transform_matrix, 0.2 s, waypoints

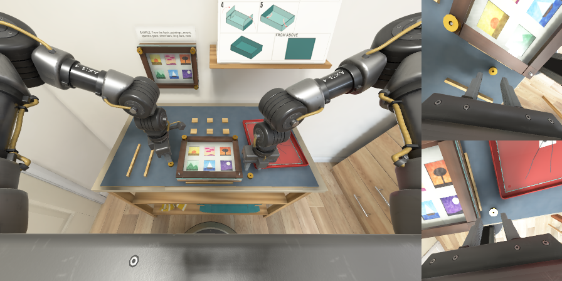R 380 -167 89, 0 0 -100, 4 -100 0, 40. L 435 180 89, 0 0 -100, -95 -31 0, 40. Base. Head 0 53. Camera 124 0 595, 61 0 -79, 0 -100 0
right matrix: 0.999 0.035 0.003 0.380 0.035 -0.999 0.001 -0.167 0.003 -0.001 -1.000 0.089; gripper: 0.040
left matrix: 0.311 -0.950 -0.001 0.435 -0.950 -0.311 -0.002 0.180 0.002 0.001 -1.000 0.089; gripper: 0.040
base: 0.000 0.000 0.000
head: 0.001 0.918

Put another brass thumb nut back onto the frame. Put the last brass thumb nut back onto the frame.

right matrix: 0.959 0.284 0.003 0.372 0.284 -0.959 0.001 -0.170 0.003 -0.001 -1.000 0.068
left matrix: 0.401 -0.916 -0.001 0.429 -0.916 -0.401 -0.002 0.183 0.002 0.002 -1.000 0.068
